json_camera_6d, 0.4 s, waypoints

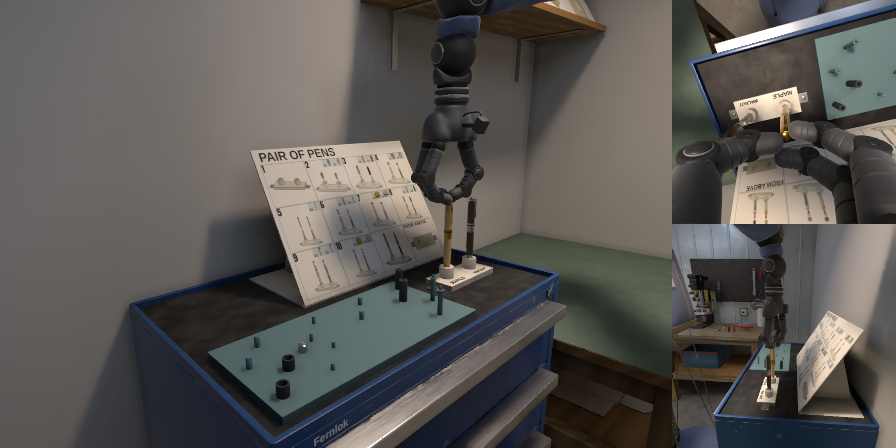R 212 -44 809, 2 97 23, -91 12 -39, 0, tips 0 -12 159, 15 14 162, -15 1 156. Base. Camera 312, -2 -97 -23
{"arm": {"position": [0.212, -0.044, 0.809], "rotation": [0.409, 0.205, -0.889, -0.912, 0.115, -0.393], "gripper": 0.000, "thumb": [0.000, -0.012, 0.159], "index": [0.015, 0.014, 0.162], "middle": [-0.015, 0.001, 0.156]}, "base": [0.000, 0.000, 0.000]}

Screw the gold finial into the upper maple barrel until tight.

{"arm": {"position": [0.210, -0.044, 0.809], "rotation": [0.405, 0.207, -0.891, -0.914, 0.120, -0.388], "gripper": 0.000, "thumb": [0.000, -0.005, 0.155], "index": [0.015, 0.001, 0.156], "middle": [-0.015, 0.003, 0.157]}, "base": [0.000, 0.000, 0.000]}
